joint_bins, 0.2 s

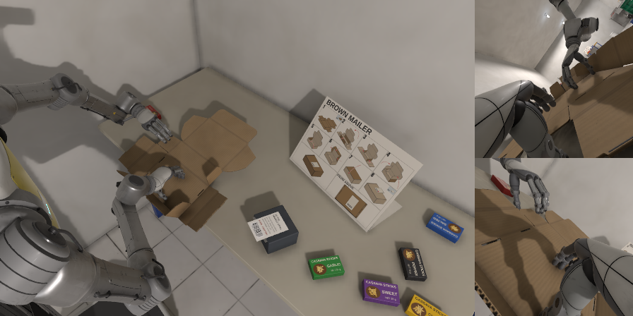R joints 21 4 -73 86 -30 -65 68, 495 142 873, 29 2 -96, 89 35 28, 83, tips 11 1 134, 25 101 136, 7 101 135, -11 102 131. L joints 45 49 -108 37 25 83 18, 600 361 898, 29 -60 -75, 10 80 -60, 84, tips 11 -1 134, 25 -101 135, 6 -101 136, -11 -102 131. Torso joints 902. Base. Camera 192 -644 1890, 43 53 -73, 77 -64 -1

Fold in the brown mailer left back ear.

128 128 128 128 128 128 128 209 128 128 127 128 128 128 128 128 128 128 128 128 128 128 128 128 128 128 128 206 128 128 128 128 129 128 128 128 128 128 128 128 128 128 128 128
